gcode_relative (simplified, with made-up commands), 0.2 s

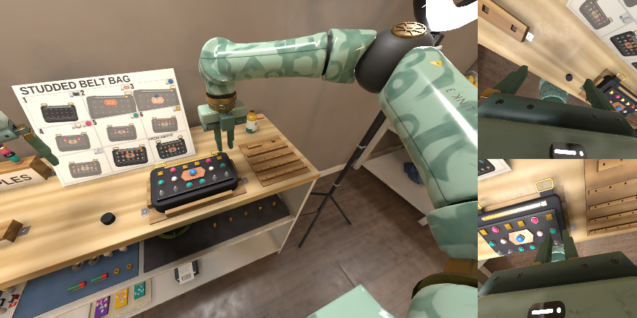R 549 -133 971, -1 0 -100, -1 -100 0, 21. L 563 308 1021, 0 0 -100, 35 -94 0, 110. Base. Camera 183 -30 1282, 67 -27 -70, -37 -93 0

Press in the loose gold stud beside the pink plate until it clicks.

T1 G91 G1 X12.1 Y45.2 Z-8.7
